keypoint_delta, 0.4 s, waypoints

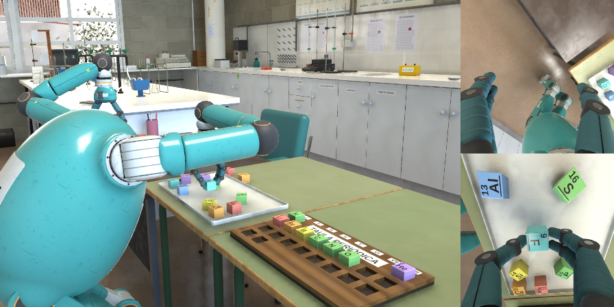R -81 430 1428, 1 100 0, 88 -1 47, 31, tips 0 -24 145, 12 24 146, -12 24 146. L -480 273 1693, -1 100 0, 97 1 -25, 126, tips 0 75 145, 12 -74 147, -12 -74 147. Base. Camera 1251, -1 23 97, 100 2 0

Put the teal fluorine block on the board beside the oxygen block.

R523470464512500507486501493t500504499i500496499m500497500 L500500500
